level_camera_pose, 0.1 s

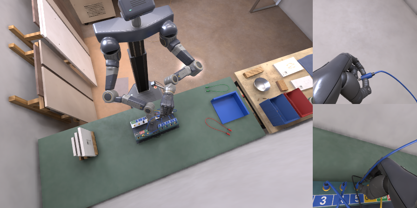R 19 1153 204, 22 97 -3, -4 -2 -100, 0, tips 16 33 125, 17 53 126, 7 44 72, -10 41 63, -21 39 58. L 36 785 208, -20 56 -80, 7 83 56, 2, tips 18 -34 106, 18 -57 108, 7 -46 62, -10 -43 55, -22 -42 51. Base. Camera 2131, 1 94 35, 100 -1 0
R505788301522597497496498400000t500500500i500500500m500500500r500500500l500500500 L509696302480556420507583556002t500500500i500500500m500500500r500500500l500500500 B500500500

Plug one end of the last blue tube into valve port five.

R505789301522597498496499400012t499491500i498517499r500500501l500500501 L509696302480556420507583556000t501493497i502507496l501500500
